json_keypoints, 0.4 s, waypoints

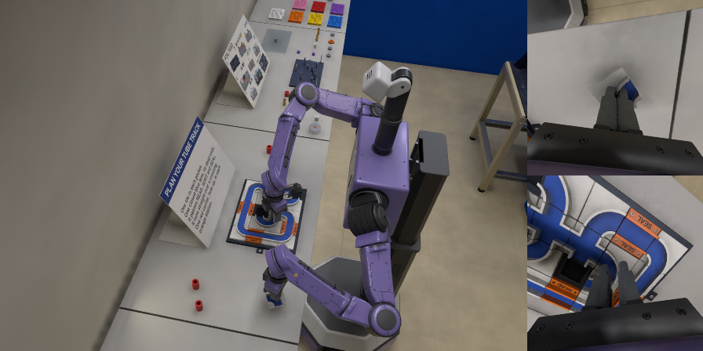R 371 108 70, -6 -4 -100, -68 73 1, 15. L 309 419 62, 1 0 -100, 30 95 0, 6. Base. Camera 237 1170 1425, 12 -68 -73, -98 -20 3
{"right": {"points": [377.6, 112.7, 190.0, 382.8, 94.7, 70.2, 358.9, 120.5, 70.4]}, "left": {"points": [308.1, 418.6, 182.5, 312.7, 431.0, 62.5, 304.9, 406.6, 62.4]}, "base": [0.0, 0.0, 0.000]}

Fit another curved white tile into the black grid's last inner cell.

{"right": {"points": [392.7, -17.9, 213.5, 393.7, -35.7, 93.5, 382.0, -2.6, 93.6]}, "left": {"points": [372.2, 277.5, 212.1, 371.3, 287.5, 92.1, 374.1, 267.7, 92.1]}}
